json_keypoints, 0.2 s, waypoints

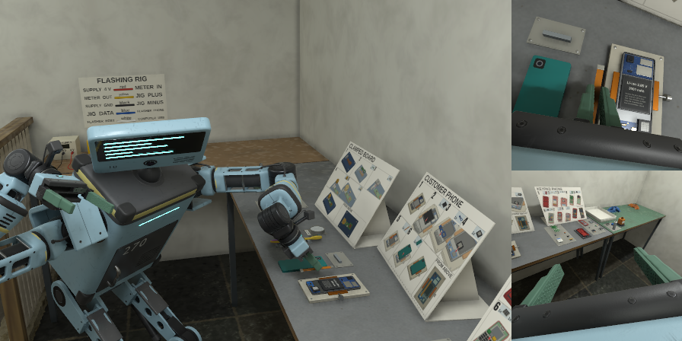R 376 -377 1171, 95 6 -30, 17 -92 35, 110. L 621 197 845, 43 44 -79, 72 -70 -1, 10. Base. Camera 1224 -974 1540, -55 79 -29, 83 56 -3
{"right": {"points": [261.8, -385.1, 1206.9, 364.9, -317.6, 1148.3, 387.3, -437.2, 1194.2]}, "left": {"points": [569.4, 144.2, 939.1, 631.3, 187.0, 844.4, 609.9, 207.9, 844.6]}, "base": [0.0, 0.0, 0.000]}

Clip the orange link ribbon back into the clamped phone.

{"right": {"points": [262.1, -385.4, 1206.8, 365.1, -317.8, 1148.1, 387.6, -437.4, 1193.9]}, "left": {"points": [597.8, 125.1, 945.9, 656.5, 171.3, 851.5, 642.2, 185.3, 851.6]}, "base": [0.0, -0.1, 0.000]}
